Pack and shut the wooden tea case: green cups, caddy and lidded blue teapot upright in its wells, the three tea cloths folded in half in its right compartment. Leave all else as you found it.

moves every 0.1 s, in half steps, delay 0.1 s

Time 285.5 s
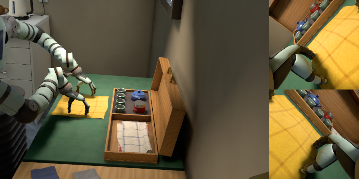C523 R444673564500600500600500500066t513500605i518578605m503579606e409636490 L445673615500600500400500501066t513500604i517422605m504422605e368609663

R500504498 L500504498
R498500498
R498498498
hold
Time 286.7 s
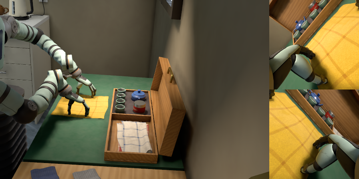C523 R444674564501600500600499500066t513500605i518578605m503579605e409636490 L445675615501600500400501501066t513500604i517422605m503421605e368610663

L500504498m500500501
hold
Rm500499500 L498504498
hold
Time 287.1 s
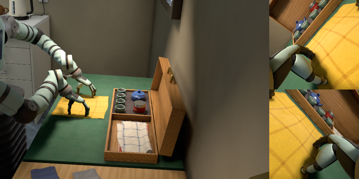C523 R444674564501600500600499500066t513500605i518578605m503579605e409636490 L445675615501600500400501501066t513501604i517422605m503422605e368611663

Lm501499501
Rm501499501
Rt500505500i500494500m500493501 Lt500493500i500507500m500506500
Rt500511500i500489500m500488501 Lt500487500i500512500m500512500
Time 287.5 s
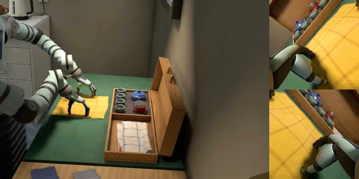C523 R444674564501600500600499500066t513500604i517577605m503579605e409636490 L445675615501600500400501501065t513500604i517423605m503422605e368611663

Rt500512500i500488500m500487500 Lt500487500i500513500
Rt500512500i500488500m500499500 Lt500487500i500513500m501500500
Rt500512500i500488500m500501500 L496504499t500488500i500512500
R498504498t500499500i500488500 Lt500488500i500512500
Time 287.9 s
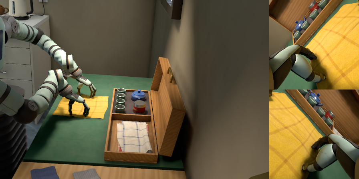C523 R444674564501600500600499500052t512507605i517565606m503577605e409636490 L445674615501600500400501501049t512490604i517434606m503424605e368610663

Rt501500500i500495500m500499500 Lt500498500i500503499m500502500
Rt501504500i500496499m500496500 L498504498t501496500i500507499m500506501
Rt501510499i500494498m500495500 Lt501493499i500509498m500508500
Rt501511499m500495500
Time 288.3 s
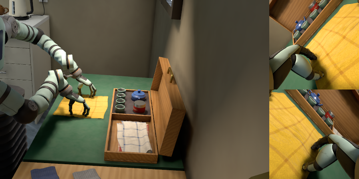C523 R445674564501600500600499500049t512507605i518563605m503576605e409636490 L446674615500600500400500501041t512485604i517439605m504424605e368610663

Ri500494499 Li500506499m500507500
Rt501509500i500496500m500494500 Lt501493499i500504500m500507500
Rt500508500i500497500m500493500 L498504500i500504500m500506500
Ri500497500m500492500 Lt500495499i500504500m500507500
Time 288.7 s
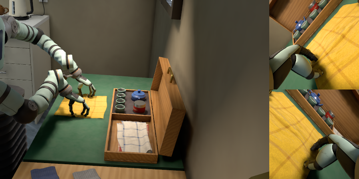C523 R445674564500600500600500500040t513513604i518556605m503575605e409636490 L446674615500600500400500501030t513479604i517444605m504429605e368610663

Rt500509499i500497500 L496506499t500496499i500504499
Ri500497500m501493500 Lt500496500i500504499m500507500
Rt501509499 Lt500497500i500504499m500507500
Rt501508499i500497500m500492500
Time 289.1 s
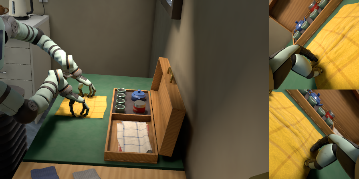C523 R445674564500600500600500500032t513518604i517553604m503573605e409636490 L446675615501600500400501501024t513475603i517446604m504430605e368611663

Rt500506499i500497499 Lt500498500i500504500m500507500
Rt500505499m500492499 Lm500508500
Rt500504499i500497499m500492499
Lt500498499i500504499m500508500
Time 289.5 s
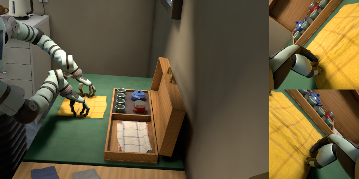C523 R445675564501600500600499500024t513524603i517550604m503571605e409636490 L446674615501600500400501501020t513473603i517448605m504432605e368611663

R496504499t500503500m500492500 Lt500498499i500504499
R496504499
L494504499
R496506499t500503499i500499500m500492499 Lt500499500
